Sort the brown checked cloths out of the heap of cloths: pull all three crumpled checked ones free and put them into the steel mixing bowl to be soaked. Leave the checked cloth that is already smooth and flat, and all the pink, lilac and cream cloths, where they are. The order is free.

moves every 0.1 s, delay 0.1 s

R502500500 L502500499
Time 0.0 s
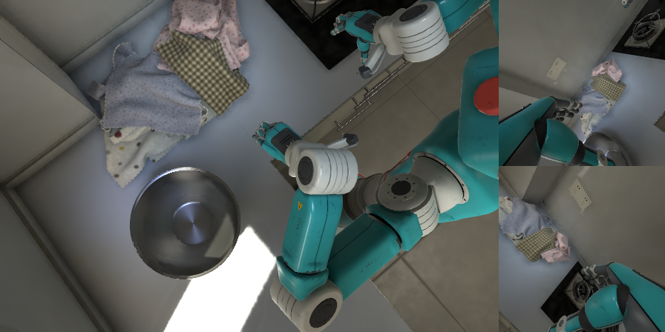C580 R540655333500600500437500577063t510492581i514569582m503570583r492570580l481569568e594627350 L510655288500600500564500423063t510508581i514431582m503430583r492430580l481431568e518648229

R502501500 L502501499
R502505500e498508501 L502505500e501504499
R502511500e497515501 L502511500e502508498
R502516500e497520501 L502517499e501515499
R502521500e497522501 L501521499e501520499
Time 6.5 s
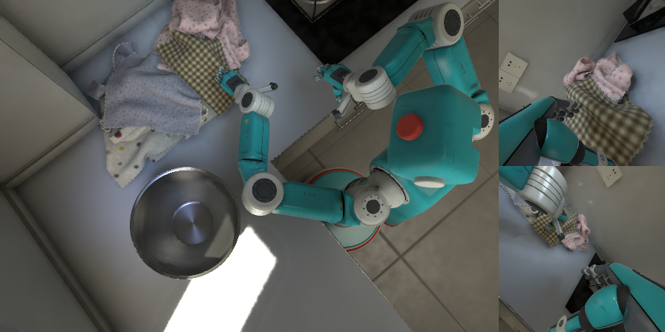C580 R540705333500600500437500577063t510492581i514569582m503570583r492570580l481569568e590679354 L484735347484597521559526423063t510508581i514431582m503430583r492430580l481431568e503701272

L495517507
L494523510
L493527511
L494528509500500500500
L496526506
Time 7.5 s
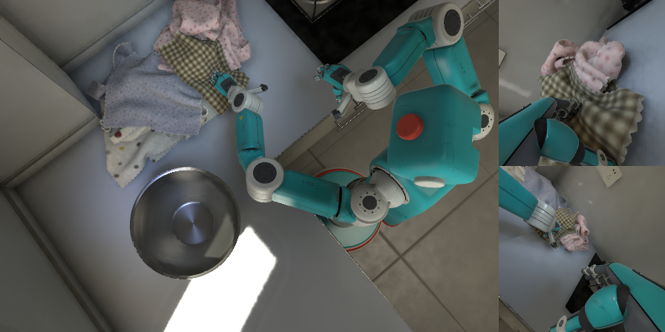C580 R540705333500600500437500577063t510492581i514569582m503570583r492570580l481569568e590679354 L479753353484597521559526423063t510508581i514430582m503430583r492430580l481431568e505710281

L502502499
hold
hold
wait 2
L502501500
L501502500
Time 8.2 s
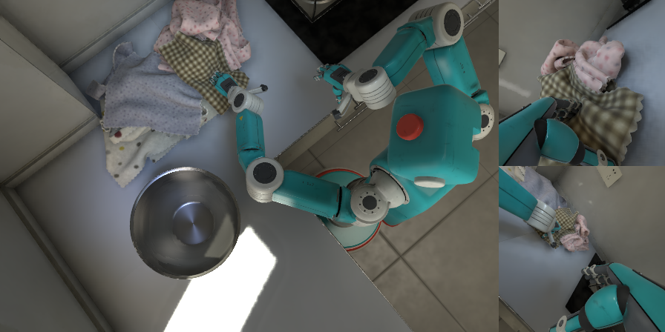C580 R540705333500600500437500577063t510492581i514569582m503570583r492570580l481569568e590679354 L479754353484597521559526423063t510508581i514430582m503430583r492430580l481431568e505710281

hold
L502501500
hold
hold
Lr500501500
hold
L502501499
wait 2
Lt500499500i500501500m500502500r500502501l500501500
Lt500495501i500505501m500505500r500506500l500503502
Lt500493501i500507501m500505500
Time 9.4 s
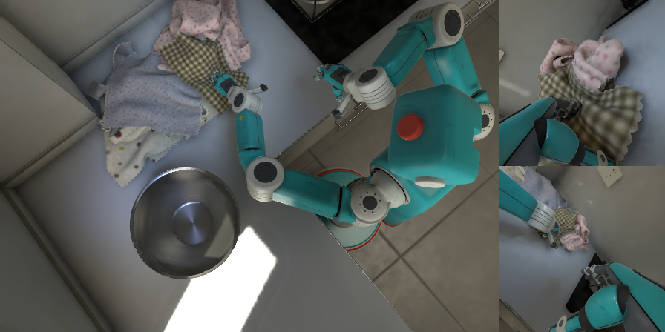C580 R540705333500600500437500577063t510492581i514569582m503570583r492570580l481569568e590679354 L479754353484597520559526423063t510508581i514431582m503430583r492430580l481432568e505711281

L502501500t500492501i500507500m500505500
Lt500493500i500505500m500505500r500506500l500503501
Lt500495500i500505500m500505500r500506500l500504502
Lt500495500i500506500m500505500r500506500
Lt500494500i500506500m500505500r500506500l500506502
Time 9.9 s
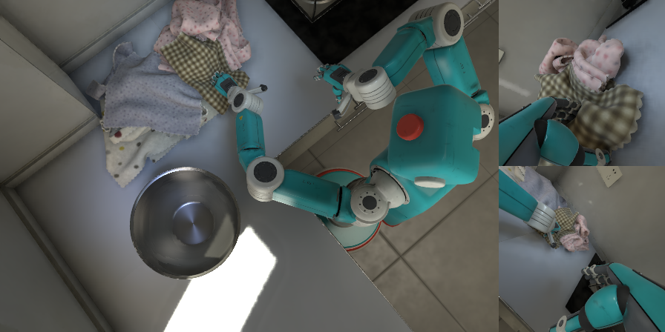C580 R540705333500600500437500577063t510492581i514569582m503570583r492570580l481569568e590679354 L479754354484597520559526423052t509499582i514438583m503437582r492438580l481436570e505711282

L502500499t501494500i500506500m500505500r500506500
Lt501494500i500506500m500505500r500506500
Lt500495500i500506500m500505500r500506500l500506500
Lt500495500i500505500m500505500r500506500
Lt500495500i500505500m500505500l500505500
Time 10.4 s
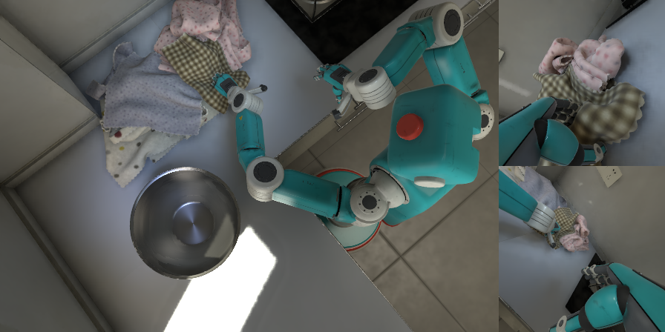C580 R540705333500600500437500577063t510492581i514569582m503570583r492570580l481569568e590679354 L479755354484597521559526423037t510492582i514446583m503444582r492444580l481443572e505711281

Li500505500m500505500r500505500l500505500
Lt500496500i500505500m500505500r500505500l500506500
Lt500496500i500505500m500505500r500505500
Lt500496500i500505500m500505500r500505500l500505500
Lt500496500i500505500m500505500r500505500l500505500
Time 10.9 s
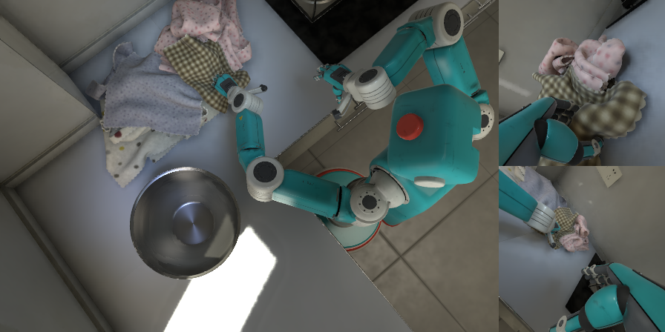C580 R540705333500600500437500577063t510492581i514569582m503570583r492570580l481569568e590679354 L479755354484597521559526423027t510487582i514451583m502450583r491450580l481452572e505711281

Lt500496500i500506500m500505500r500505500l500505500
Lt500495500i500506500m500506500r500505500l500505500
Lt500495500i500507500m500506500r500505500l500506500
Lt500494499i500508499m500506499r500505500l501506500
Lt500493499i500509499m500507499r500506500l501506500
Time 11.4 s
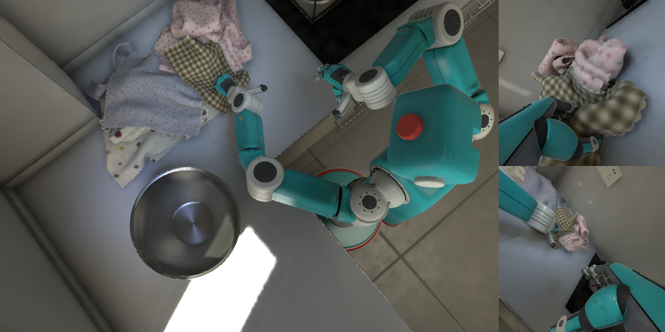C580 R540705333500600500437500577063t510492581i514569582m503570583r492570580l481569568e590679354 L479754354484597521559526423019t510485583i514455584m502455584r491455580l481459572e505711281

Li500509499m500507499r501506500l500506500
Lt501498500i500509499m501507499r501507499l500506500
Li500510498m501508499r501507499l501506500
Li499504498r500507499l501505499
Lm500508499r500507499
